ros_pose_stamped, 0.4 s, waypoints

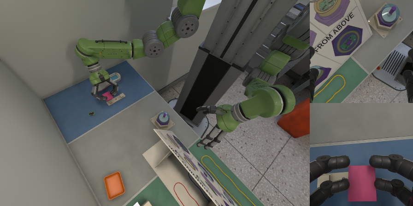R 458 -345 867, 18 59 -79, 96 -30 0, 23, tips 18 -21 129, 18 18 128, -18 25 130, -18 -25 130. L 370 111 1007, 19 -36 -91, -87 -50 1, 126, tips 18 74 147, 18 -74 147, -18 -74 147, -18 74 147. Base. Camera 701 59 1553, -46 -25 -85, -60 79 9
right_pose: {position: {x: 0.4579, y: -0.3453, z: 0.8669}, orientation: {x: -0.761, y: -0.561, z: -0.262, w: 0.195}}
right_gripper: {position: 0.0228}
right_thumb: {thumb_x: 0.0184, thumb_y: -0.0212, thumb_z: 0.1287}
right_index: {index_x: 0.0184, index_y: 0.0176, index_z: 0.1276}
right_middle: {middle_x: -0.0184, middle_y: 0.0251, middle_z: 0.1300}
right_ring: {ring_x: -0.0184, ring_y: -0.0246, ring_z: 0.1299}
left_pose: {position: {x: 0.3696, y: 0.1111, z: 1.0067}, orientation: {x: 0.847, y: -0.490, z: 0.176, w: 0.110}}
left_gripper: {position: 0.1261}
left_thumb: {thumb_x: 0.0184, thumb_y: 0.0740, thumb_z: 0.1466}
left_index: {index_x: 0.0184, index_y: -0.0741, index_z: 0.1465}
left_middle: {middle_x: -0.0184, middle_y: -0.0741, middle_z: 0.1465}
left_ring: {ring_x: -0.0184, ring_y: 0.0741, ring_z: 0.1465}
base: {forward: 0.0000, left: 0.0000, turn_left: 0.000}

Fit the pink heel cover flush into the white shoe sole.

right_pose: {position: {x: 0.4390, y: -0.3697, z: 0.8720}, orientation: {x: -0.864, y: -0.384, z: -0.297, w: 0.136}}
right_gripper: {position: 0.0226}
right_thumb: {thumb_x: 0.0184, thumb_y: -0.0215, thumb_z: 0.1287}
right_index: {index_x: 0.0184, index_y: 0.0174, index_z: 0.1274}
right_middle: {middle_x: -0.0184, middle_y: 0.0182, middle_z: 0.1270}
right_ring: {ring_x: -0.0184, ring_y: -0.0176, ring_z: 0.1270}
left_pose: {position: {x: 0.3695, y: 0.1112, z: 1.0067}, orientation: {x: 0.847, y: -0.490, z: 0.175, w: 0.110}}
base: {forward: 0.0001, left: -0.0001, turn_left: 0.000}
